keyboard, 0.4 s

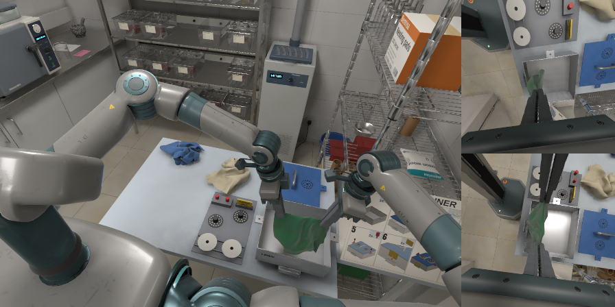R 296 673 435, -20 98 5, 25 0 97, 4. L 166 674 469, 28 96 -8, 26 0 97, 4. Base. Camera 912, 1 68 74, 100 -2 0

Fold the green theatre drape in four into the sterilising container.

R> a1 f28 k1 l2 L> a1 f27
